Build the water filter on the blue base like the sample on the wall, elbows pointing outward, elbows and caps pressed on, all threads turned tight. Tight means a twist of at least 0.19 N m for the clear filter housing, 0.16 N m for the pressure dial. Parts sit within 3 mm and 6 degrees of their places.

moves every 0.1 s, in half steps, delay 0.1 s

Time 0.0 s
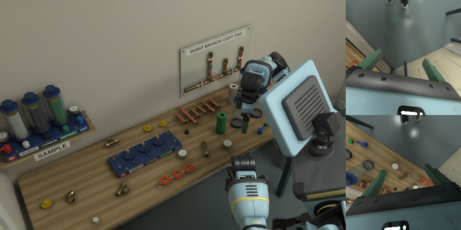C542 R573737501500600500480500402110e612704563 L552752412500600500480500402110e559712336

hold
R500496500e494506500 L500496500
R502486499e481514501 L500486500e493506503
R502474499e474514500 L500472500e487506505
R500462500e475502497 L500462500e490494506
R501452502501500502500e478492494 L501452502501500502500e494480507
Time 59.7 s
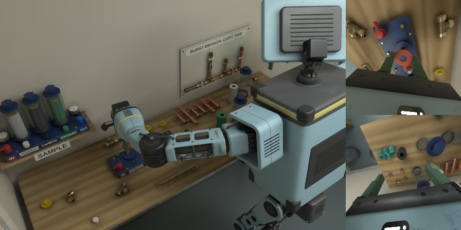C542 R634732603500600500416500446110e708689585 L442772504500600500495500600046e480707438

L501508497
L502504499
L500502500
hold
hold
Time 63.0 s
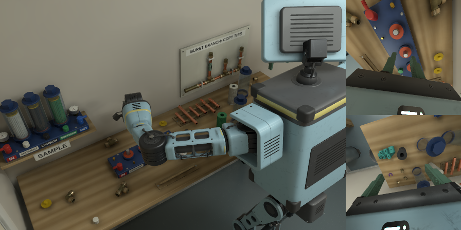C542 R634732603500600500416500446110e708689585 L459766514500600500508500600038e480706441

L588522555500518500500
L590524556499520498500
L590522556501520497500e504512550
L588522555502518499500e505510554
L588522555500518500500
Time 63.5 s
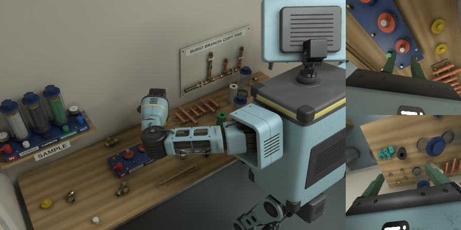C542 R634732603500600500416500446110e708690585 L484772528500600500526500597038e481710453

L590522556500518500500
L589522554500518500500
L584522552502518499500
L576522547502516499500
L555530534500512500500
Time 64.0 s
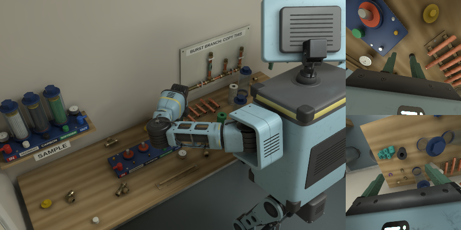C542 R634732604500600500416500446110e708690585 L507778543500600500542500591038e486716471

L533538521499508498500
L513536510
L504528500e504506505
L499516498
L498506501
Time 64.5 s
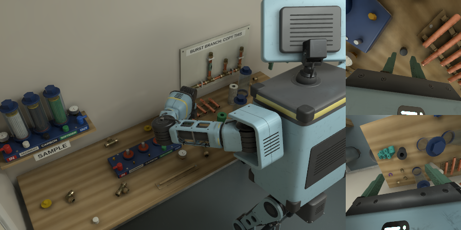C542 R634732603500600500416500446110e708689585 L514786546500600500546500589038e489719475

L500504500
hold
hold
L496516502501500502500
L493530503
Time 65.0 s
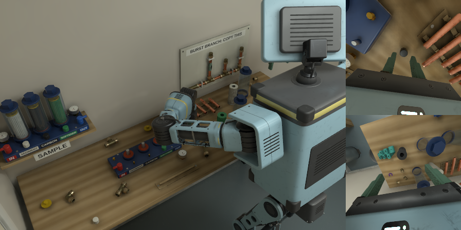C542 R634732603500600500416500446110e708689585 L513787547500600500546500589038e489720475

L496536502
L498530501
L500520500
hold
L500500500
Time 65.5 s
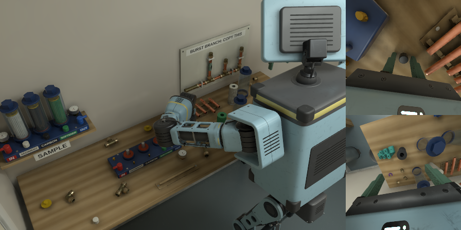C542 R634732603500600500416500446110e708689585 L513794547500600500546500589038e490723475

L500500500500500500462
hold
hold
hold
hold
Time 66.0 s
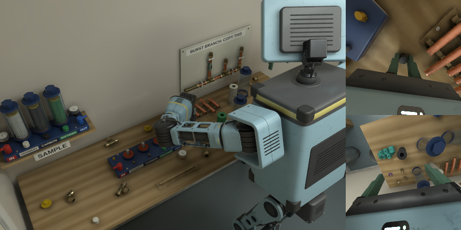C542 R634732603500600500416500446110e708689585 L513794547500600500546500589023e490723475

hold
L499478498
L496454495
L482434483
L467430466497500499500
L446444449
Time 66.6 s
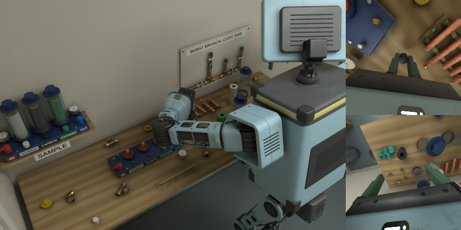C542 R634732604500600500416500446110e708689585 L510784544499600500546500589023e488719473

L436468434
L429482428
L429486428e482474421
L429488428
L427486428
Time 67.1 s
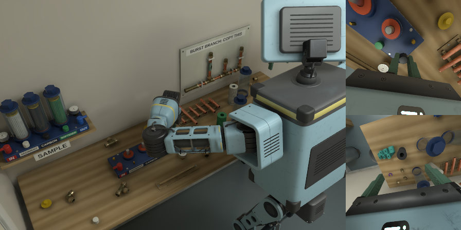C542 R634732603500600500416500446110e708689585 L490776525500600500546500589023e481710449

L428488426
L428488426
L430490429
L436492435498500501500
L454508452
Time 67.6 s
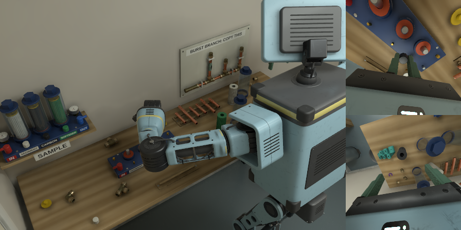C542 R634732603500600500416500446110e708689585 L472773507500600500546500589023e481707433

L471526471
L486532488
L497524497
L501514502
L500508500
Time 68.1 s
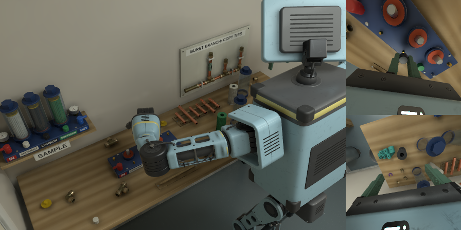C542 R634732603500600500416500446110e708689585 L467779502500600499546501589023e481707428

hold
hold
hold
L500506500502500499500
L498512501
L498520501
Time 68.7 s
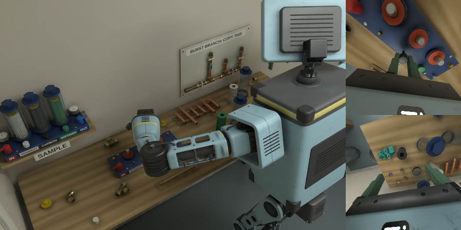C542 R634732603500600500416500446110e708689585 L467780502500600500546500589023e482708428

L500524500
L500524500
L500520500
L500512500
hold
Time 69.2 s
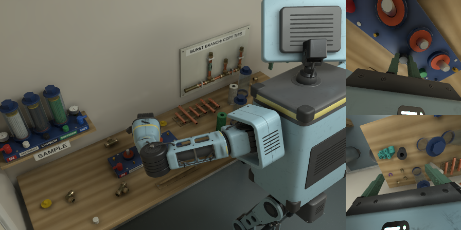C542 R634732603500600500416500446110e708689585 L467786502500600500546500589023e482709429

hold
L500510500
L500520500
L502524499
L502530499e499502509
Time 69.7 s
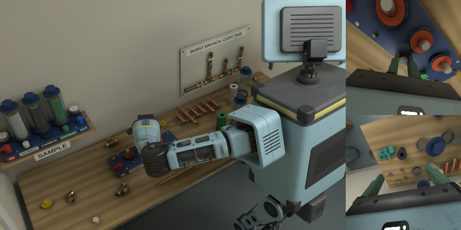C542 R635732603500600500416500446110e708689585 L467787502500600501546500589023e482710430

L502532499
hold
hold
hold
L502520499
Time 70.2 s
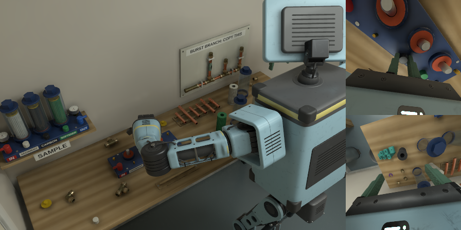C542 R635733603500600500416500446110e708689585 L467787502499600501546500589023e482709430

L502510499
L500506500
L501500502
L501498502
hold
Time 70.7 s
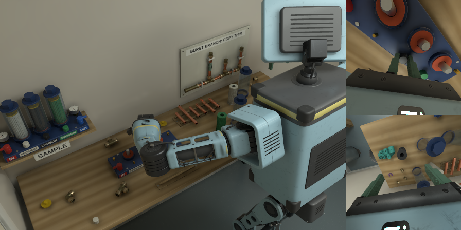C542 R634732603500600500416500446110e708689585 L467787502500600500546500589023e482709430

hold
hold
hold
L500498500499500498516
hold
L502498499
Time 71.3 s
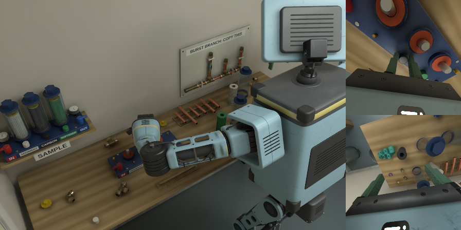C542 R634732603500600500416500446110e708689585 L466786502500600500546500589035e482709430

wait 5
L500502500
hold
L500502500
hold
hold
L499480498501498502500
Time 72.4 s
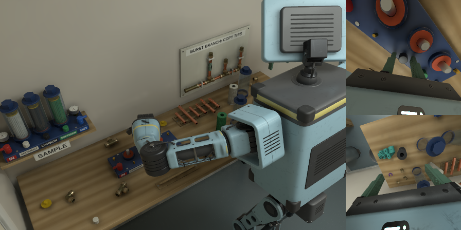C542 R634732603500600500416500446110e708689585 L467787502500600500546500589039e482709430

L497458493501494502500
L486448476500478500500
L473454455500460500500
L459474433500440500500
L451496418500426500500
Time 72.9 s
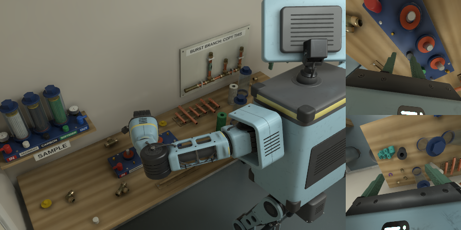C542 R634732603500600500416500446110e708689585 L461776493499600500519500598039e483704421

L447506414500420500500
L446504412500420500500
L448504411500420500500
L448504411498420501500
L448506411498420501500
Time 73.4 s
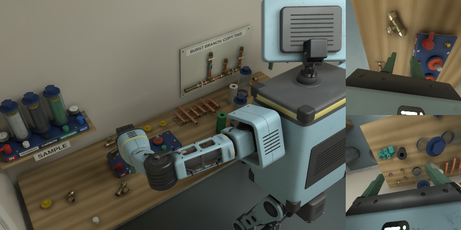C542 R634732603500600500416500446110e708689585 L447777469500600500446500584039e487700408

L449504413501420502500
L449504413501420502500
L446504412500420500500
L446506412498420501500
L448504411498420501500
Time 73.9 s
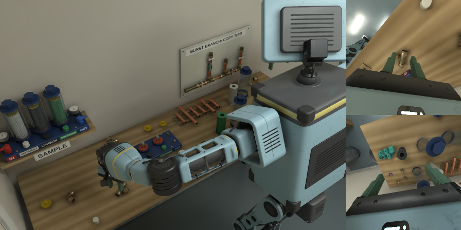C542 R634732603500600500416500446110e708689585 L432778446500600500403500523039e490698403

L449504413499420503500
L450504415499422503500
L455504423500430500500
L462506434500440500500
L473518455499460503500
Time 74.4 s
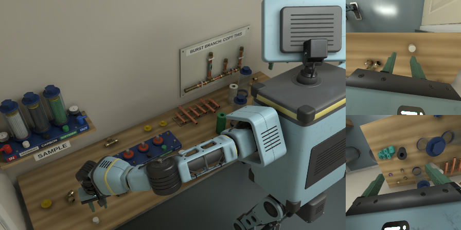C542 R634732603500600500416500446110e708689585 L419780424501600500410501456039e489700405

L485530474499476503500
L493532488498488501500
L497526497
L499516498
L500508500
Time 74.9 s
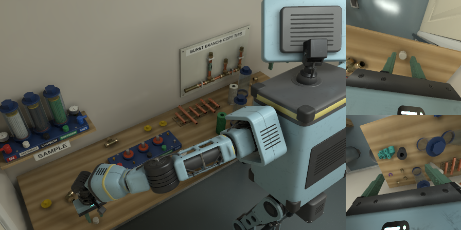C542 R634732603500600500416500446110e708689585 L417787421500600500416500446039e487704409

hold
L500502500
hold
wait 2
L496514506
L494528511
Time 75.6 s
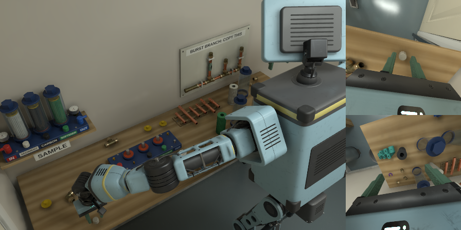C542 R634732603500600500416500446110e708689585 L417787421500600500416500446039e487704409

L496536510
L497532503
L500518500503500501500
hold
L500500500
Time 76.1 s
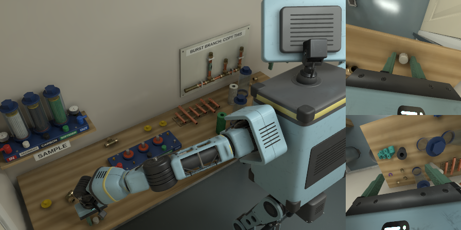C542 R634732603500600500416500446110e708689585 L416794422500600501416500446039e486709413

L499500503500500500462
hold
L500500500
hold
hold
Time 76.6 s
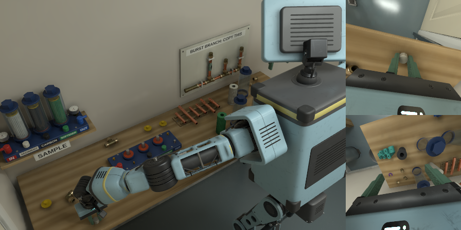C542 R634732603500600500416500446110e708689585 L416794422500600501416500446023e486709414

hold
L502478504
L506454515498500501500
L519446542
L534454572
L544466590
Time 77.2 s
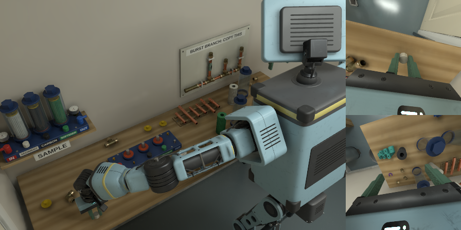C542 R634732603500600500416500446110e708689585 L419785429499600499416499446023e488702407

L547476598
L546482602
L546482600502500499500
L548482599
L546480602
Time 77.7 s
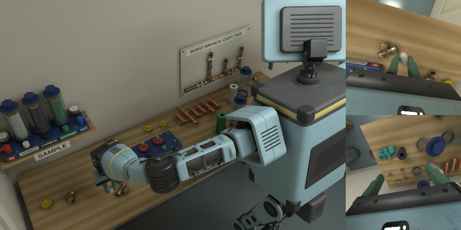C542 R634732603500600500416500446110e708689585 L430779452500600499416499446023e488700407

L546482600
L548482599
L548480599502500499500
L543484595e484510545
L535500574
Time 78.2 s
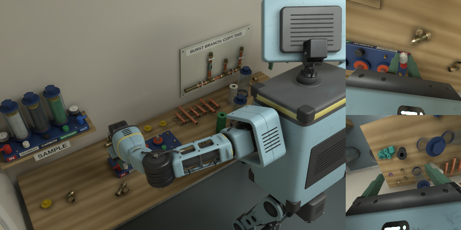C542 R634732603500600500416500446110e708689585 L445773481500600500416500446023e484704418

L525516550
L513526525
L503528507
L500520500
L500510500
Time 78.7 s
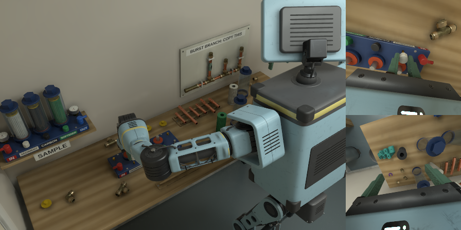C542 R634732603500600500416500446110e708689585 L449778491500600500416500446023e482707423

L500504500
hold
hold
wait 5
L501504502
L501510502
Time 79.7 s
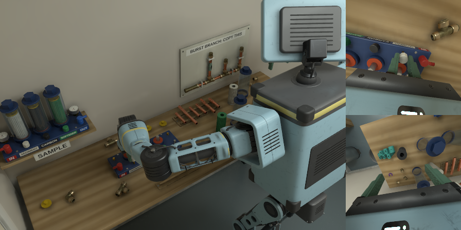C542 R634732603500600500416500446110e708689585 L449779491500600500416500446023e483707424

L501518502
L500524500
L500524500
L500518500
L500510500
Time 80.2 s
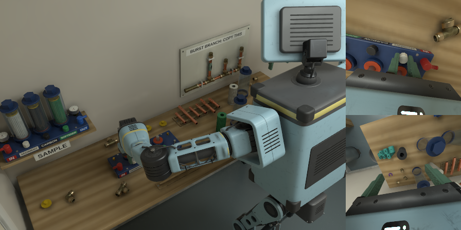C542 R634732603500600500416500446110e708689585 L449784491500600500416500446023e482709425

hold
hold
hold
L500510500
L500520500
L500524500
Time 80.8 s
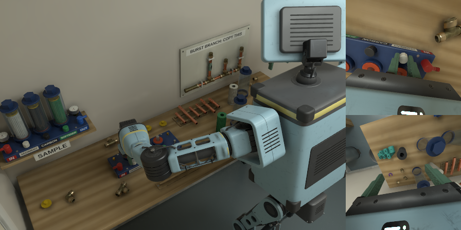C542 R634732603500600500416500446110e708689585 L449786491500600500416500446023e482710425

L500530500
hold
L500532500
hold
hold
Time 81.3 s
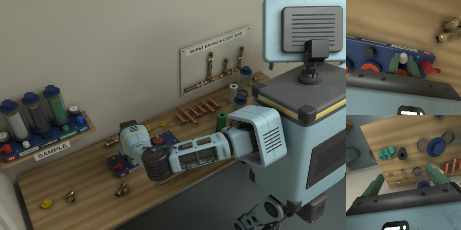C542 R635733603500600500416500446110e708690585 L449786491500600500416500446023e483710425

L500520500
L500510500
L500504500
L500500500
L500498500
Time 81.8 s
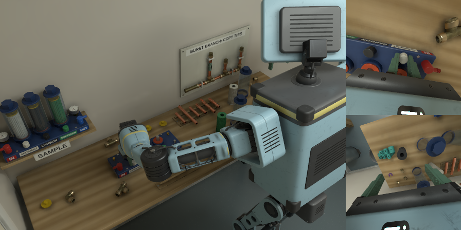C542 R634732603500600500416500446110e708690585 L449786491500600500416500446023e482710425

L501496502
hold
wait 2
L500496500
L500496500500500500515
hold
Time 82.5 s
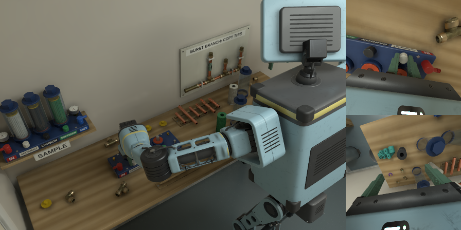C542 R634732603500600500416500446110e708689585 L449786491500600500416500446028e483710425

hold
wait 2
L500502500
hold
hold
L503476501500502500500
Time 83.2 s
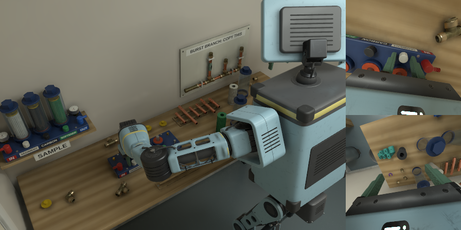C542 R634732603500600500416500446110e708689585 L449786491500600500416500446038e483710425

L510452504
L536446513500508500500
L566456523500516500500
L588470531500524500500
L601488534500526500500e499494507
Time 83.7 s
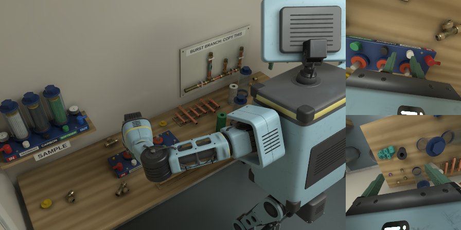C542 R634732603500600500416500446110e708689585 L459775495500600500411500454038e483707422

L606498536499528498500
L607498538499528498500
L609500537499526498500
L609496537500526500500
L606496536500528500500
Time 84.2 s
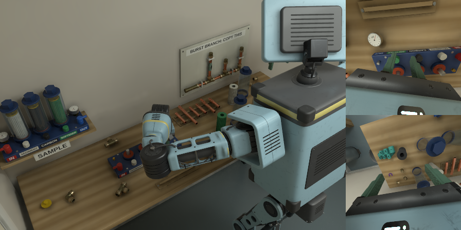C542 R634732603500600500416500446110e708689585 L488773504499600500402499478038e482709429

L607498538501528497500
L607496538501526497500e497518566
L606496536499526498500e499518576
L606496536500528500500e505522585
L606498536500528500500e511524590
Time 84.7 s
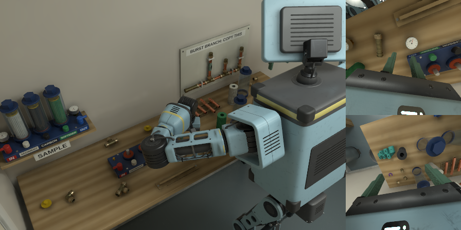C542 R634732603500600500416500446110e708689585 L517773514500600500400500504038e482715448

L607496538500528500500
L607498538499526498500
L606498536499526498500
L606498536500528500500
L606496536502528499500
